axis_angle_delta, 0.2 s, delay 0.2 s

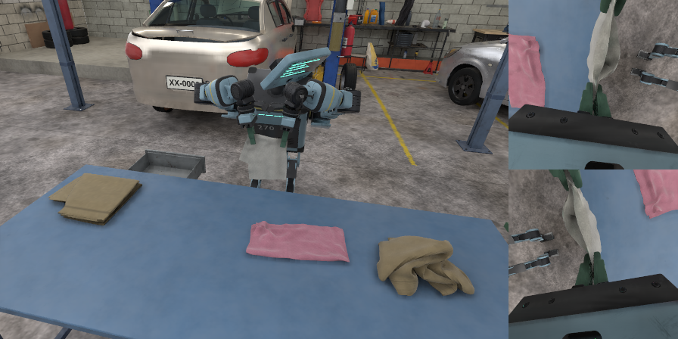R 592 -29 1047, 8 23 -97, 100 0 8, 5. L 589 95 1046, 8 -14 -99, -100 0 -8, 4. Base. Camera 1710 193 1588, -84 -16 -51, -20 98 2

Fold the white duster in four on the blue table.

right position: -4.4 0.7 2.0; rotation: -0.06 1.00 0.01 4.1; gripper: 0.0
left position: -4.4 0.8 2.0; rotation: 0.00 1.00 0.02 4.4; gripper: 0.0
